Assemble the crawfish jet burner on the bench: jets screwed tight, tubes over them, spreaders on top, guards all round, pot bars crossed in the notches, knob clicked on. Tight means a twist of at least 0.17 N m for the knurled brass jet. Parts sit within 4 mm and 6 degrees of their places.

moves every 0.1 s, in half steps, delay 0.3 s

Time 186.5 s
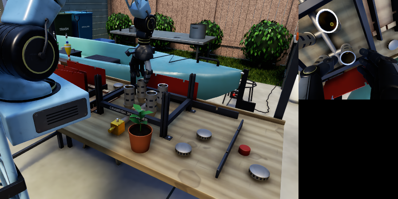C525 R491589525497600507450492586067t500454676i530543678m500545678r470544678e450434456

R459440563496496499500e458496510
R451454573496496499500e459506523
R443472581496496499500e466516534
R445484584496496499500
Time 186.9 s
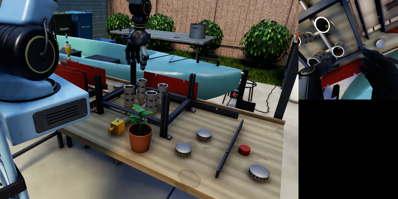C525 R485575535498600506449494586073t500451676i530547678m500547678r470547678e441431454

R444494586498496499500
R441502587499496497500
R441514582499496497500
R445526577498496499500
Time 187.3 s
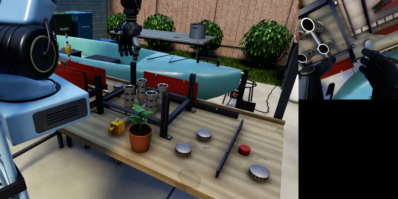C525 R473571553499600503446497584074t500450676i530547678m500547678r470547678e435436463

R454544570498496499500
R459558563498496499500e479558561
R462574554
R468586544501498498500
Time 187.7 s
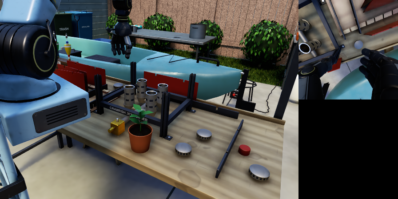C525 R461577570500600500444500583074t500450676i530548678m500547678r470547678e431446475

R479594533
R484596524
R488598515502498501500
R495594509
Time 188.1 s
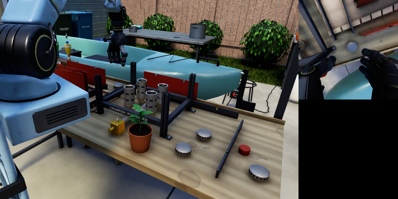C525 R454595580501600499442501582074t500450676i530548678m500547678r470547678e428460488

R499580504
R500562500e497536520
R499542497e494524515
R500526500e499514508
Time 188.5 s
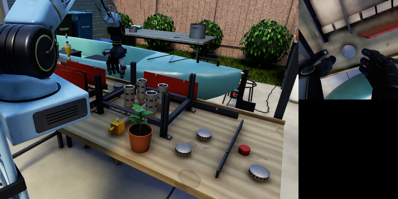C525 R452616583500600499442501581074t500450676i530548678m500547678r470547678e429472495

R503512499e503506503
hold
hold
hold
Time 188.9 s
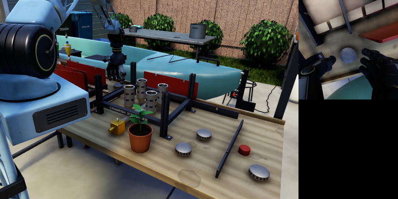C525 R452621583501600500442501581074t500450676i530548678m500547678r470547678e428476498

R500504500
R500512500
R500524500
R500532500t500502500i500498500m500498500r500498500
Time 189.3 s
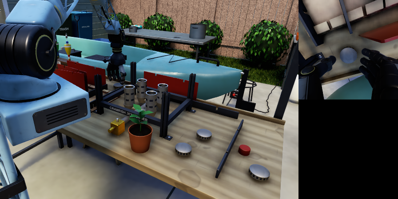C525 R452621583501600500441500581074t500450676i530548678m500547678r470547678e429476498

R501534498t500505500i500495500m500495500r500495500
R501530498
R500520500t500505500i500495500m500495500r500495500
R500512500t500501500i500499500m500499500r500499500
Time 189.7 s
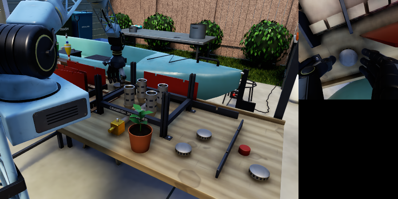C525 R452628583501600500442501581070t500452676i530546678m500546678r470546678e429480500

Rt500506500i500497500m500497500r500497500
Rt500502500m500498500r500498500
R500500500t500505500m500497500r500497500
Rt500509498i500496499m500495499r500495499
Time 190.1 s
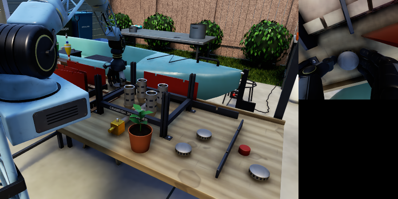C525 R452631583501600500441500581062t500457676i530541678m500542678r470541678e430482500

Rt500513497i500494499m500492499r500494499
hold
Rt500512498i500494500m500488498r500494499
Rm500486498
Ri500496500m500485498
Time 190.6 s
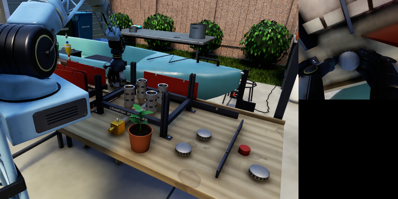C525 R452631583501600500441500581059t500461675i530535677m500543678r470535677e430482501

Rt500512498m500483498r500497500
Rr500496500
R500494500
R500488500
R500474500
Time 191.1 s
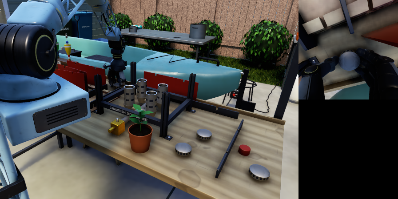C525 R452631583501600500441500581058t500461675i530532677m500543679r470531677e430482500

R501458498
R504438495
R505422491
R508410484
